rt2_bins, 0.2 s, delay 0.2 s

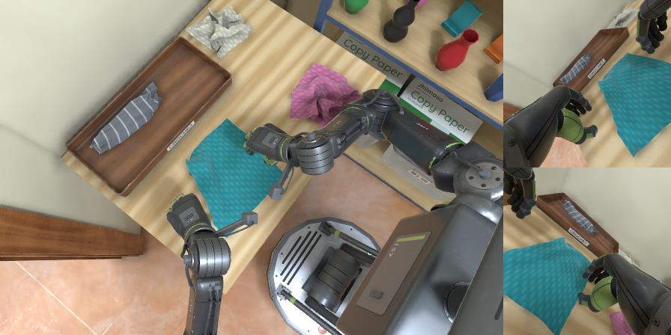R 457 -84 103, 5 0 -100, 100 0 5, 30, tips 15 24 124, 21 70 125, 4 69 125, -13 70 122, -27 72 109. L 490 123 110, 4 -1 -100, -94 34 -4, 30, tips 15 -24 125, 21 -69 126, 4 -70 125, -12 -70 122, -28 -72 109. Base. Camera 334 132 933, 14 -21 -97, -81 -59 1

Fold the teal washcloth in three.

0 128 128 128 128 128 128 175 128 128 128 128 128 128 128 128 128 128 128 128 128 128 128 128 128 128 128 127 128 175 128 128 128 128 128 128 128 128 128 128 128 128 128 128 128 118 129 128
